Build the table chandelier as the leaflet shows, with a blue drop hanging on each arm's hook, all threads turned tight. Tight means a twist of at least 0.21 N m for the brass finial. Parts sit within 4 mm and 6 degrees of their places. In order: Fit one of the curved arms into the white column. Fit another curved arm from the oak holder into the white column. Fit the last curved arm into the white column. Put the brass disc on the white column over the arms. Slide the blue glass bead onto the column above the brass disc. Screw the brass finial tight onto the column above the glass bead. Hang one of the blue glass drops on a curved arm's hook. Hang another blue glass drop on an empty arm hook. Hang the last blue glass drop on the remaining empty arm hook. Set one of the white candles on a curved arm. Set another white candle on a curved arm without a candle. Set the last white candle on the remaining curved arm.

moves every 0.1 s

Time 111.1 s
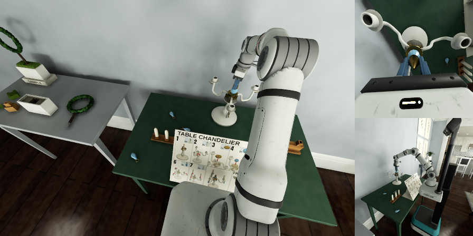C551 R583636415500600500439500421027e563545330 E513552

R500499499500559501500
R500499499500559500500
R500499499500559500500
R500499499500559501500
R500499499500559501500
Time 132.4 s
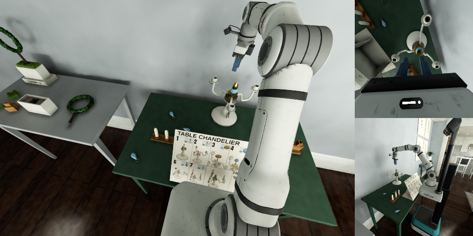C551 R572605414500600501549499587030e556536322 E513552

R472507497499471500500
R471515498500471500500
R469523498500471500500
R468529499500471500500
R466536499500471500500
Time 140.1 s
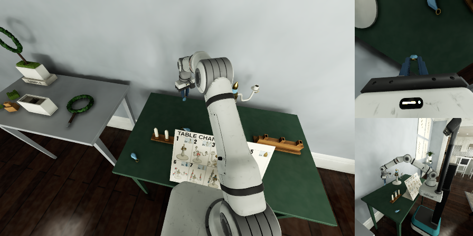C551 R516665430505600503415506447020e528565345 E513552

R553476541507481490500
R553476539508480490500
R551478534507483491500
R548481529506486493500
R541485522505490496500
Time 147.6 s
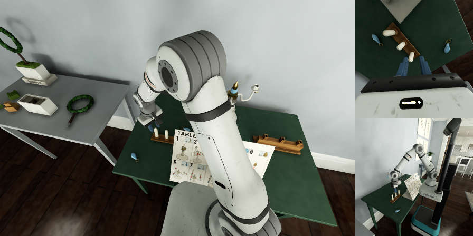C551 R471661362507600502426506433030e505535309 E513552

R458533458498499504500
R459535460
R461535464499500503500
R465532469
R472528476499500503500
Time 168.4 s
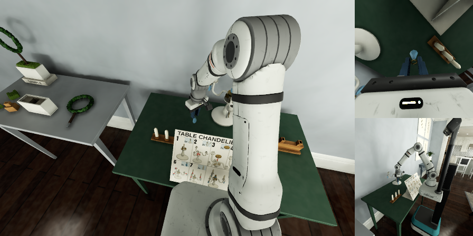C551 R527655378500600501415500448020e537529314 E513552

R552474478499529500500
R553480479499529500500
R551487483500529499500
R547492487500529499500
R541498493500527500500
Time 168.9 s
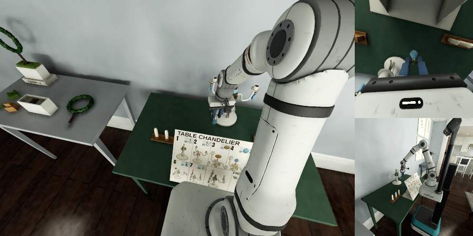C551 R552646369500600501400500496020e548522302 E513552

R535505497499524500500
R529509502499520500500
R522511504500516499500
R514509504500510499500
R508506503500506500500
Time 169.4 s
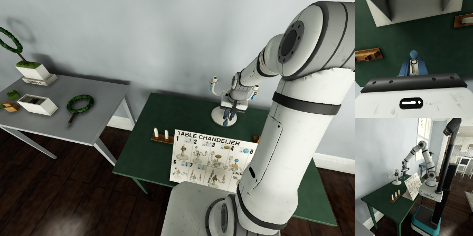C551 R566650369501600500404501529020e554524305 E513552

R504503503500503500500
R503502502501502500500
hold
R501500500500501500500
hold
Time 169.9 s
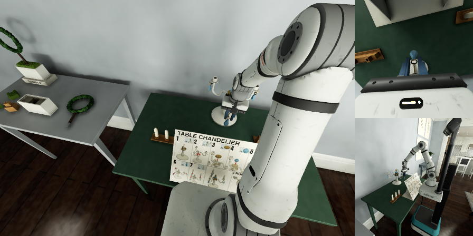C551 R567651370500600500405500532020e554525306 E513552

hold
hold
R501502499500499500508
R502504500
R502505502
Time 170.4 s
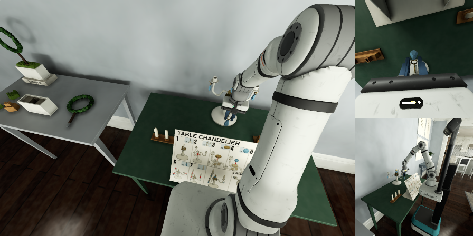C551 R568652370500600500405500532019e555525307 E513552

R502503504
R502503505501500500500
R502502506502500500500
R502503506505500499500
R502502506508500498500
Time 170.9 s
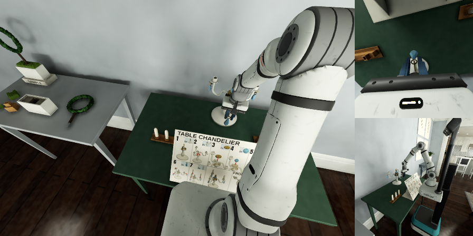C551 R569653373501600504405500532019e555526308 E513552

R502502505510500497500
R502502506511500496500
R502503506510500496500
R501502506509500497500
R501503504507500498500
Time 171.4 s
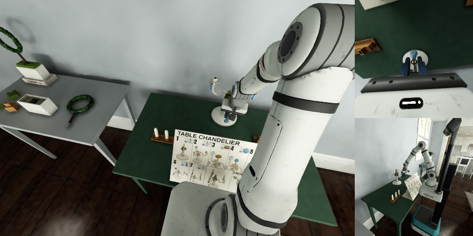C551 R570655376507598521405500532019e554525306 E513552

R501503502
R501503501
R501502501
hold
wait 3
R500500500500500500511
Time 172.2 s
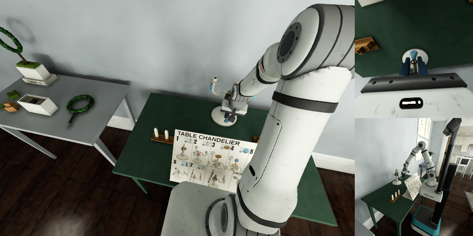C551 R570656376507597523405500532019e555525307 E513552

hold
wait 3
R500500500
hold
hold
R498493495
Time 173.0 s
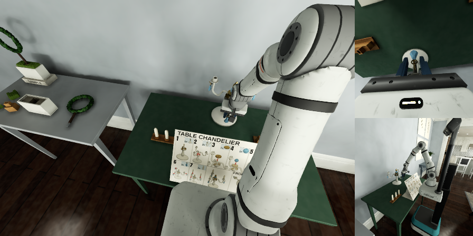C551 R570656376507597523405500532030e555525307 E513552

R497486491
R496481489
R497480492
R498476496
R500471499500500500508
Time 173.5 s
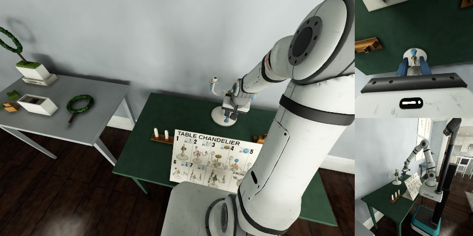C551 R568645372507597523405500532030e553520298 E513552

R500471499
R498475498
R488481495499501500500
R477485491498503500500
R460491488497505501500
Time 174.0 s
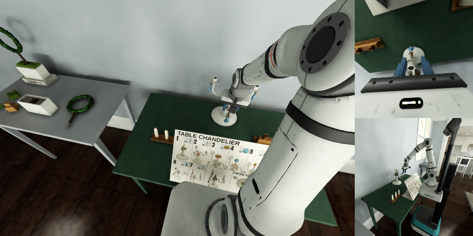C551 R564635370508597522406500533038e549517288 E513552

R448498488497506502500
R440508493495507503500
R437516498494509503500
R437523502494510503500
R439527503494510504500
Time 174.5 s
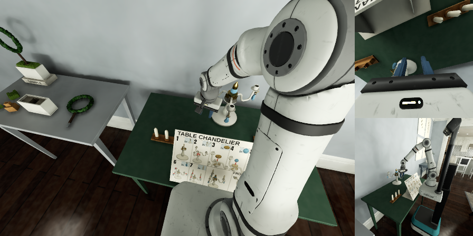C551 R532641368507599512412501548038e540518292 E513552

R441530501494511504500
R443532499494511505500
R448533496495510504500
R456532495496508504500
R466529494497506503500
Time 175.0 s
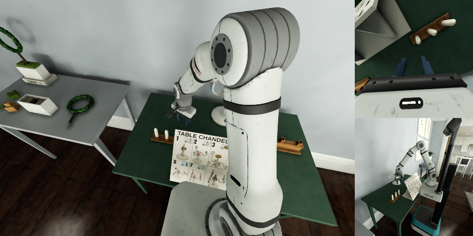C551 R507657366503600502421501562038e528526307 E513552

R474525494498504503500
R483517495499503502500
R490511497
R495505498
R498503499499500501500
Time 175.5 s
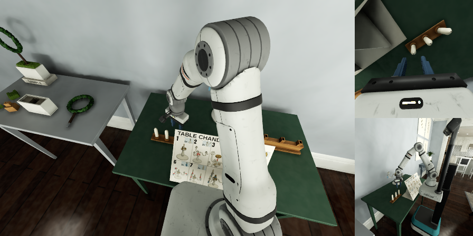C551 R501663364501600501424500564038e522530312 E513552

R499501499
hold
R500500500
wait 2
R501507500
R501516499
